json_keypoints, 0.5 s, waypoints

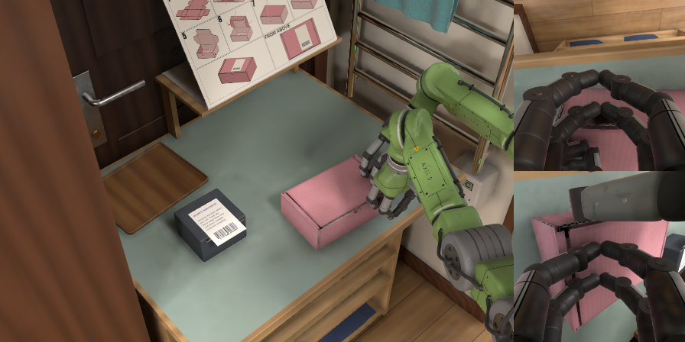R 584 -76 89, 10 64 -76, 11 75 65, 0, tips 18 -5 145, 18 8 146, -18 6 146, -18 -6 145. L 512 -49 62, 11 -2 -99, 15 99 0, 0, tips 18 6 146, 18 -7 146, -18 -5 145, -18 8 145. Base. Camera -29 774 1140, 54 -45 -71, -67 -74 -4
{"right": {"points": [572.7, -152.6, 180.3, 583.2, -83.5, 82.3, 585.5, -68.4, 95.2], "thumb": [18.5, -4.8, 144.7], "index": [18.4, 8.3, 146.0], "middle": [-18.4, 5.9, 145.7], "ring": [-18.4, -6.4, 145.1]}, "left": {"points": [499.6, -46.6, 181.5, 513.9, -39.1, 62.2, 510.9, -58.9, 62.3], "thumb": [18.4, 5.5, 146.1], "index": [18.4, -7.4, 146.2], "middle": [-18.4, -5.1, 145.5], "ring": [-18.4, 8.2, 145.5]}, "base": [0.0, 0.0, 0.000]}

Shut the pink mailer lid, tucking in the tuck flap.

{"right": {"points": [577.6, -160.2, 207.3, 588.2, -92.0, 108.6, 590.5, -76.7, 121.4], "thumb": [18.3, 20.9, 129.4], "index": [18.4, -30.3, 119.1], "middle": [-18.4, -32.5, 117.9], "ring": [-18.4, 29.4, 119.9]}, "left": {"points": [469.7, -25.7, 226.3, 483.9, -18.2, 107.0, 480.9, -37.9, 107.0], "thumb": [18.4, 3.2, 145.2], "index": [18.4, -3.7, 144.6], "middle": [-18.4, -1.1, 144.5], "ring": [-18.4, 4.3, 144.2]}, "base": [-0.1, 0.0, 0.000]}
